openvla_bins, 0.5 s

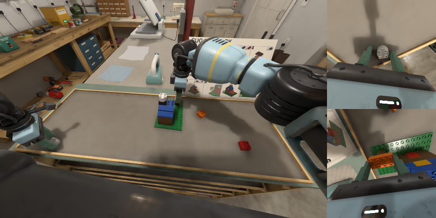R 75 -66 550, 0 66 75, -15 74 -65, 63. L -448 127 439, 0 66 75, 64 58 -51, 52. Base. Head 10 49. Camera 440, 0 -66 -75

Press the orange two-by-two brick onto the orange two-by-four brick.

128 128 128 128 128 128 177 128 128 128 128 128 128 0 128 128 128 128 128
